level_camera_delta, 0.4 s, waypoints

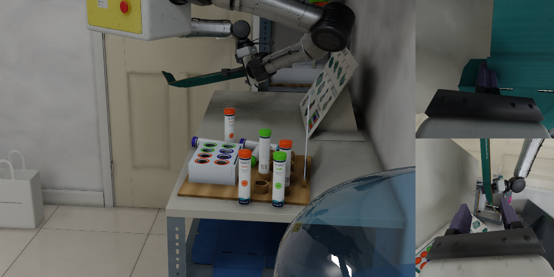R 136 447 1937, -19 28 94, -30 -93 22, 58. L 176 520 2202, 28 91 -29, -43 -15 -89, 0. Base. Camera 1528, 0 34 94, 100 0 0

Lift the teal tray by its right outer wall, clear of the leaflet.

R437505542490497525500 L500499500500500500500 B500500500
